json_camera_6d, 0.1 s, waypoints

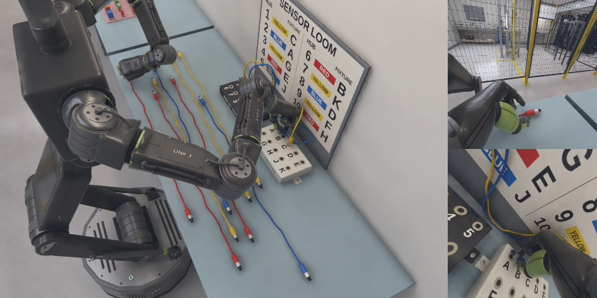R 191 -65 1116, 11 76 64, 89 -36 28, 0, tips 14 38 124, 15 62 126, 7 45 65, -10 41 58, -21 41 52. L -369 -309 1311, -35 -1 94, 90 -29 33, 12, tips 15 -28 124, 15 -66 125, 6 -44 74, -10 -40 66, -22 -40 59. Base. Camera 896, 0 -61 -79
{"right": {"position": [0.191, -0.065, 1.116], "rotation": [-0.441, -0.536, 0.720, 0.890, -0.362, 0.276], "gripper": 0.000, "thumb": [0.014, 0.038, 0.124], "index": [0.015, 0.062, 0.126], "middle": [0.007, 0.045, 0.065], "ring": [-0.010, 0.041, 0.058], "little": [-0.021, 0.041, 0.052]}, "left": {"position": [-0.369, -0.309, 1.311], "rotation": [-0.266, -0.958, -0.108, 0.897, -0.287, 0.335], "gripper": 0.012, "thumb": [0.015, -0.028, 0.124], "index": [0.015, -0.066, 0.125], "middle": [0.006, -0.044, 0.074], "ring": [-0.010, -0.040, 0.066], "little": [-0.022, -0.040, 0.059]}, "base": [0.000, 0.000, 0.000]}

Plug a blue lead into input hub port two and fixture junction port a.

{"right": {"position": [0.191, -0.066, 1.115], "rotation": [-0.441, -0.536, 0.720, 0.891, -0.362, 0.276], "gripper": 0.000, "thumb": [0.016, 0.048, 0.121], "index": [0.017, 0.051, 0.122], "middle": [0.007, 0.045, 0.064], "ring": [-0.010, 0.041, 0.057], "little": [-0.021, 0.041, 0.051]}, "left": {"position": [-0.369, -0.309, 1.311], "rotation": [-0.271, -0.957, -0.105, 0.897, -0.291, 0.332], "gripper": 0.013, "thumb": [0.015, -0.028, 0.124], "index": [0.015, -0.066, 0.125], "middle": [0.006, -0.044, 0.074], "ring": [-0.010, -0.040, 0.066], "little": [-0.021, -0.039, 0.059]}, "base": [0.000, 0.000, 0.000]}
